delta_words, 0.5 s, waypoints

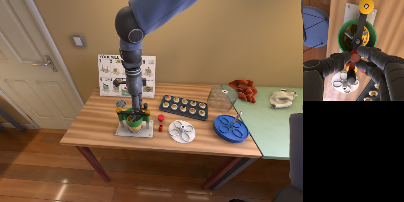R -72 427 434, 0 100 0, -7 0 100, 10, tips 0 -16 176, 15 16 178, -15 15 178. Base. Camera 620, 0 67 74, 100 0 0

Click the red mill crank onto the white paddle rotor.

R left 5 down 1 away 1 tipaway 0 close 10t500508497i500493498m500493497 B500500500
